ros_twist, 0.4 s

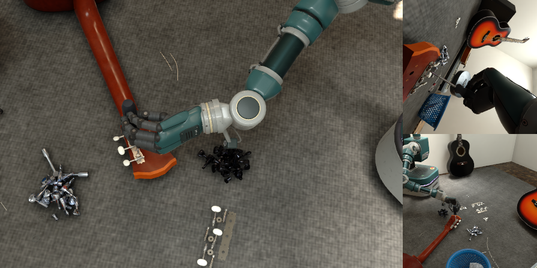R 600 -493 165, 44 -88 -20, 90 43 7, 18, tips 12 28 124, 22 62 125, 3 62 126, -13 62 122, -28 58 109. Camera 823 -86 1004, -34 -33 -88, -80 60 8

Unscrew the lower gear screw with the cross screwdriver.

twist: {linear: {x: 0.000, y: -0.006, z: 0.028}, angular: {x: 0.00, y: 0.01, z: 0.01}}
gripper: {position: 0.003}
thumb: {thumb_x: 0.000, thumb_y: 0.000, thumb_z: 0.000}
index: {index_x: 0.000, index_y: 0.000, index_z: 0.000}
middle: {middle_x: 0.000, middle_y: 0.000, middle_z: 0.000}
ring: {ring_x: 0.000, ring_y: 0.000, ring_z: 0.000}
little: {little_x: 0.000, little_y: 0.000, little_z: 0.000}
